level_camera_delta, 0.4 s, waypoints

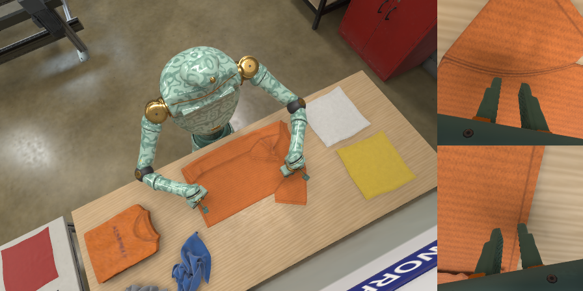R -220 1316 199, 0 100 0, -66 0 -75, 21. L 257 1315 329, 4 100 -8, -90 0 -44, 25. Base. Camera 2189, -9 93 36, 100 9 0

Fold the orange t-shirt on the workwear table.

R518500452500448501503 L523498449489501495504 B500500500
